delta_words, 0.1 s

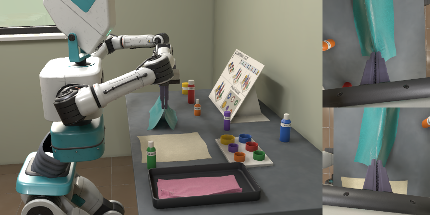R 2 544 1657, -1 97 24, 100 0 4, 2. L -3 547 1859, 1 100 0, -100 1 -3, 2. Base. Camera 654, -1 32 95, 100 2 0

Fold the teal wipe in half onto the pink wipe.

R right 10 up 29 near 24 cw 5 close 1 L right 27 up 30 near 24 cw 5 tipright 3 open 3 B500500500
